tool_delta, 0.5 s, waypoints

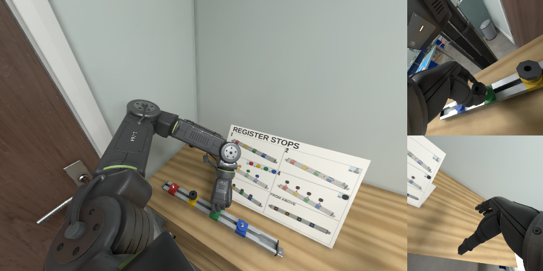R 480 235 -30, 0 100 0, 71 0 70, 81, tips 13 -10 103, 18 89 104, 3 90 105, -11 90 102, -24 88 86. L 44 478 251, 0 100 0, 28 0 96, 16, tips 12 -18 104, 13 -57 105, 5 -37 53, -9 -36 47, -18 -35 43. Base. Camera 547, 0 57 82, 100 0 0

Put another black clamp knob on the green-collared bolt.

R500500500500500500500 L502499510500500500485t502487497i501512497m500500500r500500500l501501501 B500500500
